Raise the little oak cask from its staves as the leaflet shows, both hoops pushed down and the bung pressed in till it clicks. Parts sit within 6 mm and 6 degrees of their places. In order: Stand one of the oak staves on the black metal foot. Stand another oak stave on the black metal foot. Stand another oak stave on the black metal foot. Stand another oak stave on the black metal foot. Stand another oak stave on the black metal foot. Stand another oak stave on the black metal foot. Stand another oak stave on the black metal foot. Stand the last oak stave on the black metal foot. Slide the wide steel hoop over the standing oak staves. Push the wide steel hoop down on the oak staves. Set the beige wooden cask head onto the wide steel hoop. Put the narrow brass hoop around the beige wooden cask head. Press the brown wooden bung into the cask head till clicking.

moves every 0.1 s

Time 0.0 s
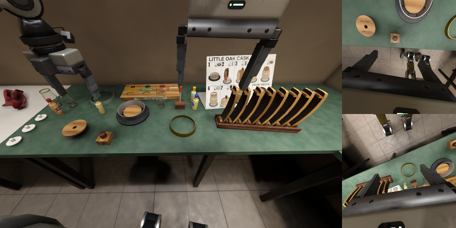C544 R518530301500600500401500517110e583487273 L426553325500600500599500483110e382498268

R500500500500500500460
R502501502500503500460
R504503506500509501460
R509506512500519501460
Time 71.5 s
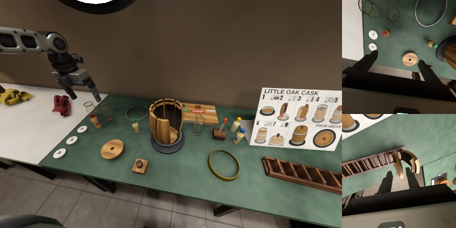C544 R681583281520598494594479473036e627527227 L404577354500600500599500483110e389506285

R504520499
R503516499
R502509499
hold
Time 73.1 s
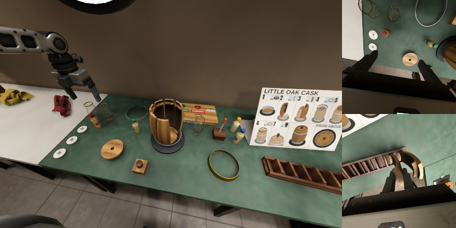C544 R682589281520598495594479472020e627528227 L404577354500600500599500483110e389506285

R500492499
R500483499
R499473500
R497468501
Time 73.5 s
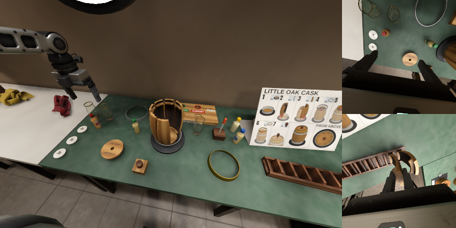C544 R682582281520598494594479473020e627527226 L404577354500600500599500483110e389506285

R486474504
R472483508500499500500
R457488512
R445489515
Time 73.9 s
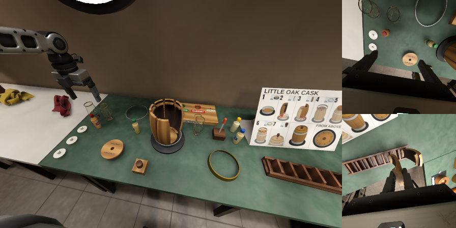C544 R670573284521598495594478473020e627527223 L404577354500600500599500483110e389506285

R439490516500499501500
R437492517e499495502
R436493517500499501500e499491508
R436494517e499490514
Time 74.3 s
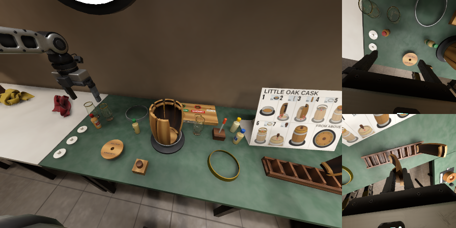C544 R643569291521598495594479475020e627525223 L404577354500600500599500483110e389506285

R436495518e498488519
R437496518500499501500e496485525
R437498519500498501500e493481530
R436499520e490481536
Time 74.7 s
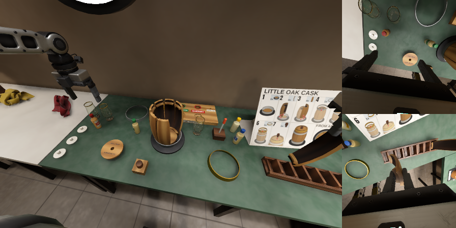C544 R616567299521598495595479476020e625519233 L404577354500600500599500483110e389506285

R436499520500499501500e487481539
R436500520500499501500
R437501520500499500500
R437501520500498500500
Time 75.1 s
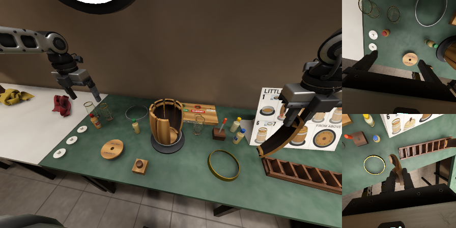C544 R589567308521598496595478478020e618511251 L404577354500600500599500483110e389506285

R437501519
R437501519500499501500e464487544
R437500520500499501500e459488542
R437501520500499501500e455493540
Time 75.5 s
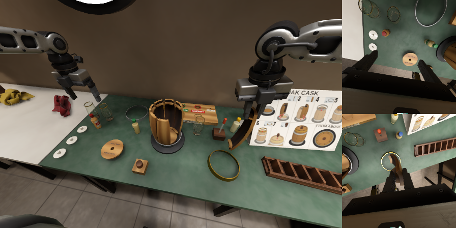C544 R561568317521598496596479480020e602506271 L404577354500600500599500483110e389506285

R438502521e452497537
R439503522500499500500
R440505523501498500500
R442507526
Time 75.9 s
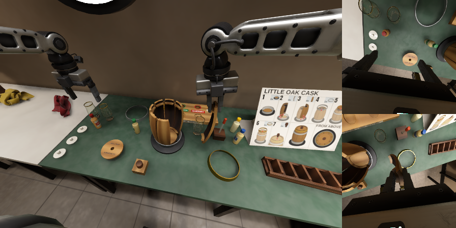C544 R534569327521598496596478481020e580506287 L404577354500600500599500483110e389506285

R447509528
R454510527500499501500
R468508522
R483505515
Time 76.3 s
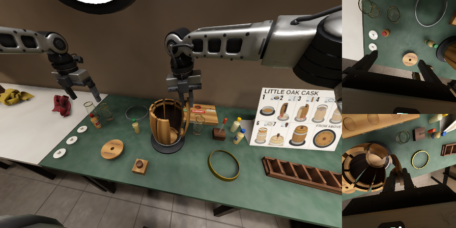C544 R514573337520598495596479482020e558512294 L404577354500600500599500483110e389506285

R494502508
hold
hold
R501500500
R500501500
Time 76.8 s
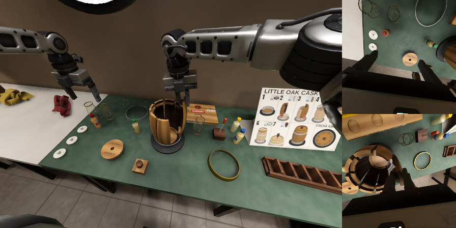C544 R512574340520598496596479482020e555513294 L404577354500600500599500483110e389506285

R498507501
R496514501501499500500
R496520501
R498524501
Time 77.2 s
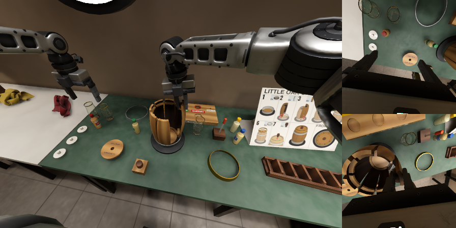C544 R511579340520598497596480483020e554516295 L404577354500600500599500483110e389506285

R499521501500500501500
R499516500
R500512500
R500510500500500501500
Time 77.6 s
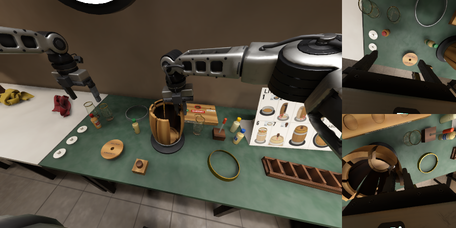C544 R510587340519598497597481483020e554520296 L404577354500600500599500483110e389506285

R500506500
hold
hold
R500501500500500500516
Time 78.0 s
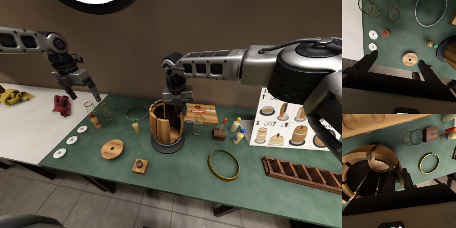C544 R510588340518598497597481483020e554521296 L404577354500600500599500483110e389506285

hold
hold
hold
R499495500
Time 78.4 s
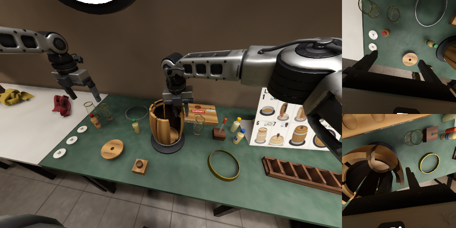C544 R510589340518598497597481483036e554521296 L404577354500600500599500483110e389506285

R498487500
R498481500
R501477499
R513479495
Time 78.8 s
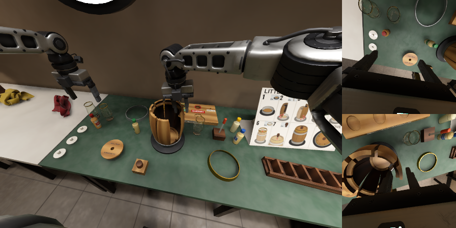C544 R510581340518598497597481483036e554517295 L404577354500600500599500483110e389506285

R531484490
R547488485
R557489482500501499500e555483483
R562491480
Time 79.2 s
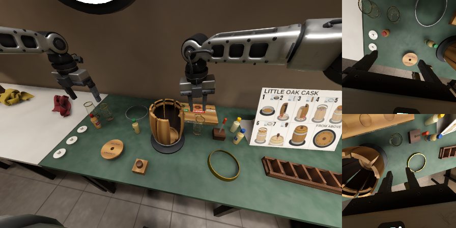C544 R528575334519598497597481483036e574510290 L404577354500600500599500483110e389506285

R564492479
R565494479499501500500
R565495478499502500500
R564496478
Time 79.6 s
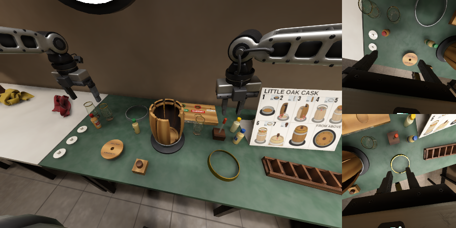C544 R557572324519598497596481481036e598508276 L404577354500600500599500483110e389506285

R563498478500501499500
R564501479500501499500e536504458
R564503479499501499500
R563504478499501499500
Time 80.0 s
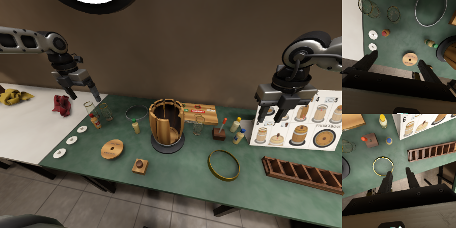C544 R585572314519598497596481480036e615511257 L404577354500600500599500483110e389506285

R563505478500502499500
R564505478
R564503479499501499500
R564502479499501499500
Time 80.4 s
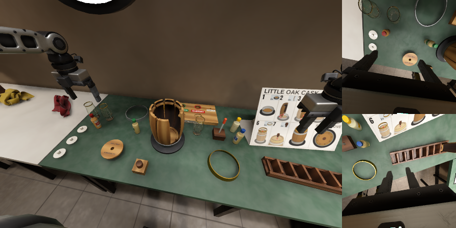C544 R613574304519598496595480478036e624519238 L404577354500600500599500483110e389506285

R564501480500502499500
R564500479
R564500479500501499500
R564500480500501499500
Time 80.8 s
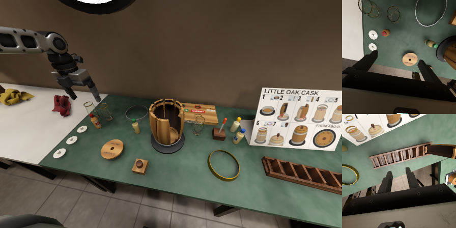C544 R641574295520598495595480476036e627525225 L404577354500600500599500483110e389506285

R564501481500501499500
R564501481500501499500e499498497
R564502480
R562502481500501499500
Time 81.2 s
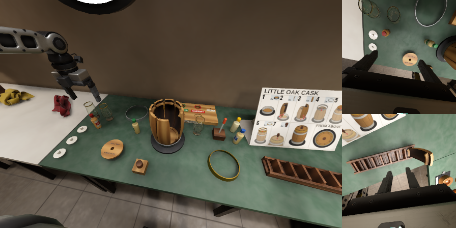C544 R669575285520598495595480474036e627526223 L404577354500600500599500483110e389506285

R558504482
R548502487
R532501492
R517500497500500498500
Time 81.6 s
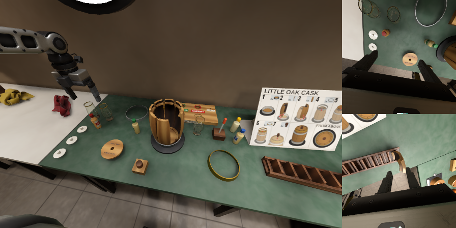C544 R689577278520598494594480474036e626524231 L404577354500600500599500483110e389506285

R507499501
hold
hold
hold
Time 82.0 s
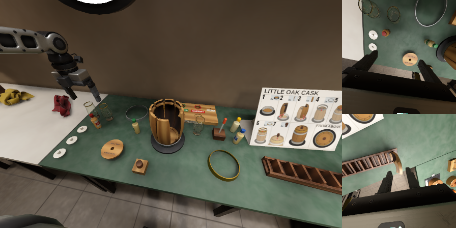C544 R691577278521598494594478474036e626524233 L404577354500600500599500483110e389506285

hold
R501507500
R503514499500501501500
R504520499
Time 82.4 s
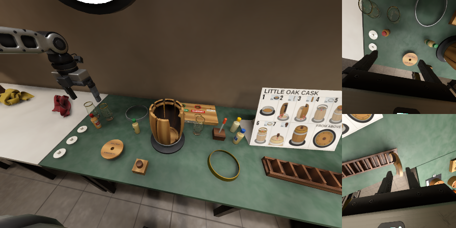C544 R692581278520598494594479473036e626525234 L404577354500600500599500483110e389506285

R505523499
R504521499
R503515499
R502508500
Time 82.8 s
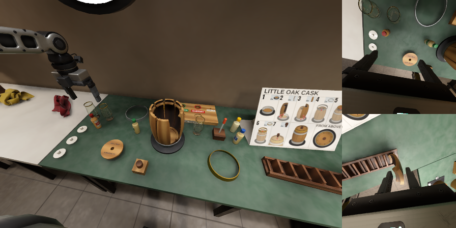C544 R694589277520598494594479473036e626528237 L404577354500600500599500483110e389506285

hold
R500500500
R500500500500500500464
hold
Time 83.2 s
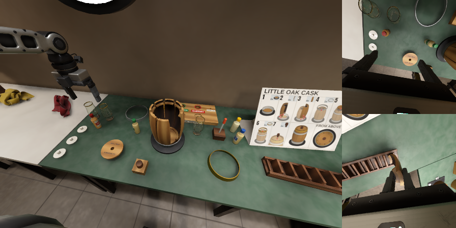C544 R694589277520598494594479473020e626528237 L404577354500600500599500483110e389506285

R500500500
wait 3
R500492500
R500483500
R499473500
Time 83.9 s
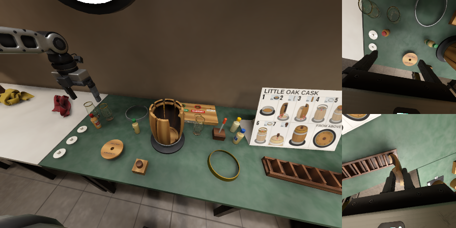C544 R694586277520598494594479473020e625527237 L404577354500600500599500483110e389506285

R497469501
R485475504500501500500
R472484507500502500500
R457489510500503500500
